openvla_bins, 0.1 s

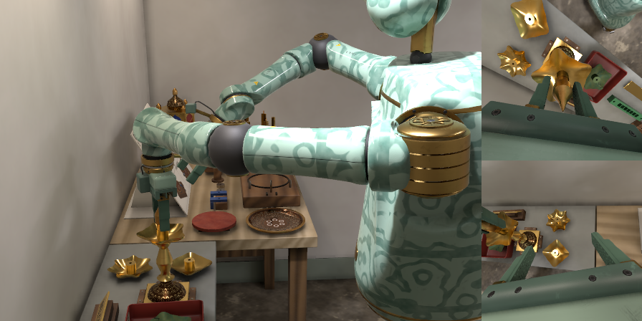R -132 27 1437, -59 80 7, -30 -29 91, 100. L -173 132 1268, 2 95 31, 38 28 -88, 39. Base. Camera 714, -2 -95 -31

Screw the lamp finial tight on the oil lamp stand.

128 128 128 128 128 128 232 128 128 128 127 104 120 90 128 128 128
